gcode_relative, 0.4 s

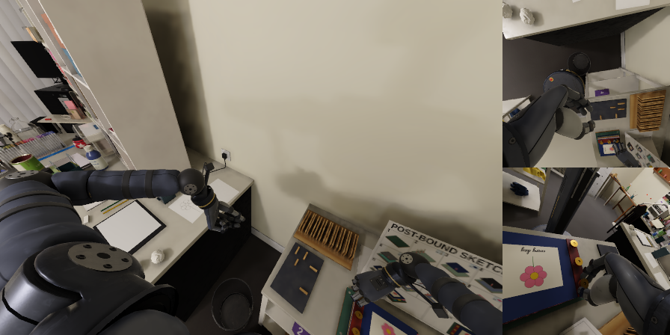R 459 -231 60, 0 0 -100, -69 73 0, 14, tips 15 34 124, 23 63 125, 6 63 125, -10 40 65, -21 39 59. L 389 236 304, 33 -81 -49, 19 -45 87, 17, tips 15 -31 125, 24 -62 126, 6 -63 125, -10 -40 66, -21 -39 60. Base. Camera 126 42 809, 67 37 -64, 48 -88 0

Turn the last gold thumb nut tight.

T1 G91 G1 X-0.3 Y0.3 Z-0.5 A0.0 B0.0 C-4.5 S0.0
T1 M100 (thumb) 1.6 10.5 -5.0
T1 M100 (index) -1.2 -4.6 -1.2
T1 M100 (middle) -1.0 -6.2 -2.0
T1 M100 (ring) 0.0 0.0 -2.1
T1 M100 (little) 1.0 1.0 -2.7
T2 G91 G1 X0.0 Y0.0 Z0.0 A0.0 B0.0 C0.0 S16.5
